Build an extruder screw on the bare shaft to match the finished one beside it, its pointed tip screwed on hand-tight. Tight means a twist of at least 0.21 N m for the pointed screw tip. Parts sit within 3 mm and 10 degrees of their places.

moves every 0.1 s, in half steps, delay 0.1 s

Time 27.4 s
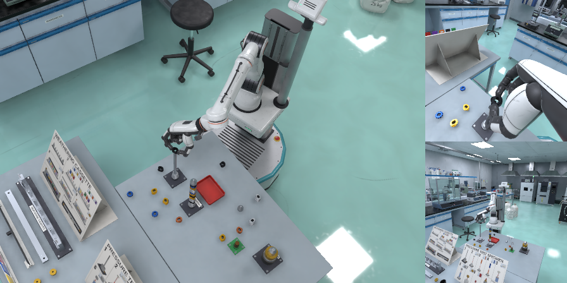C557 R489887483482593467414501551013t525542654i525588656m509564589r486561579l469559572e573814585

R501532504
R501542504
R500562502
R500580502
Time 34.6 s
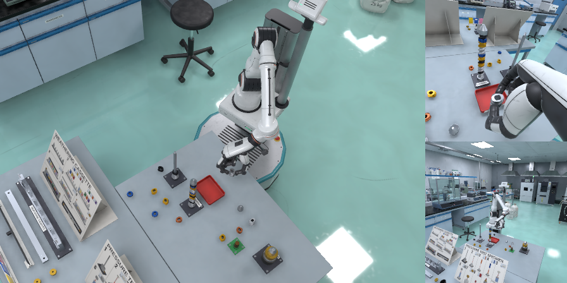C557 R551908473498592460400501506013t525542654i525588656m510564590r486560580l469559572e583811598

R407446534500496502500
R404448535499496502500
R405452534499496502500
R404456535500496502500
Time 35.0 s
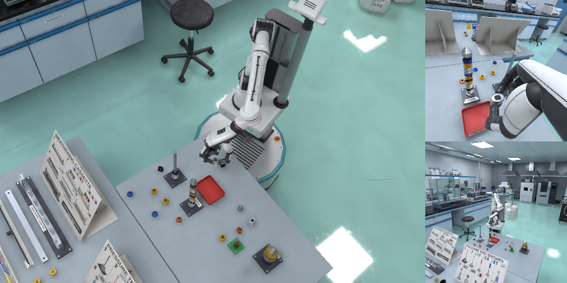C557 R533898479500592460400501503013t525542654i525588656m510564589r486560580l469559572e583810606

R402458535500496502500
R402460535499496502500
R402462535499496502500
R401462533500496502500
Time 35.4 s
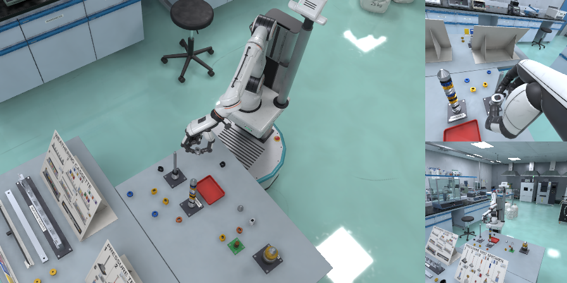C557 R512889486502592460400501498013t525542654i525588656m510564589r486560580l469559572e584810610

R406466528500498502500
R426478508499498502500
R450490488
R474496486
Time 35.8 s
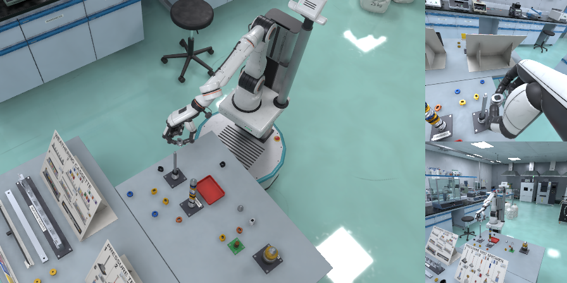C557 R493883491503592460400501495013t525542654i525588656m510564589r486560580l469559572e582810607

hold
R500500502
hold
hold
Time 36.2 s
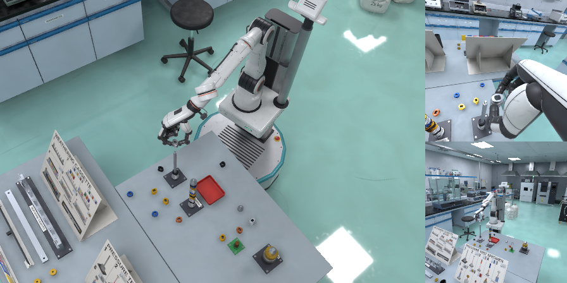C557 R489882489502592460400500495013t525542654i525588656m510564589r486560580l469559572e580811604

hold
R501502481
R503508462498500500500
R504520466
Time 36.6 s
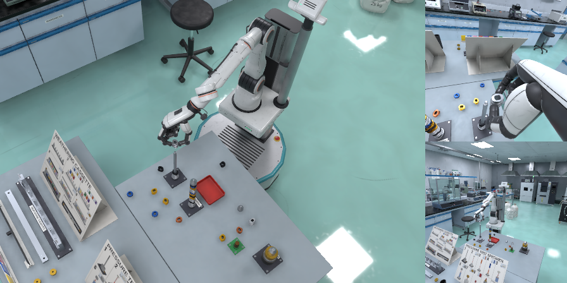C557 R489882488502591460400500495013t525542654i525588656m510564589r486560580l469559572e580811603

R501526481
R500530494
R500532500
R500544502
